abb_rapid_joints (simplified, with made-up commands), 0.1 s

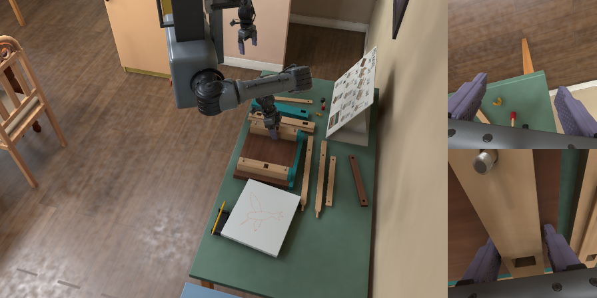R joints 93 -3 -129 109 -65 -22 -134, 368 -43 51, 28 -13 -95, 43 90 0, 59. L joints 93 94 -102 115 -77 -3 58, 338 499 171, 8 -5 -100, 78 62 3, 94. Torso joints 422. Base. Camera -65 -1324 1464, 9 65 -75, 99 -16 -2
T_ROB_R: MoveAbsJ [93.2,-2.6,-129.2,109.2,-64.6,-22.1,-133.6], v10, fine, tool0;
T_ROB_R: g_MoveTo 58.7;
T_ROB_L: MoveAbsJ [93.4,94.4,-102.4,114.8,-76.8,-3.0,58.1], v10, fine, tool0;
T_ROB_L: g_MoveTo 94.0;
Set_torso [422.3];
Set_base [0.0,0.0,0.0];

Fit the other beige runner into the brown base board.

T_ROB_R: MoveAbsJ [93.2,-2.9,-129.3,109.2,-64.9,-22.3,-133.3], v20, fine, tool0;
T_ROB_R: g_MoveTo 61.9;
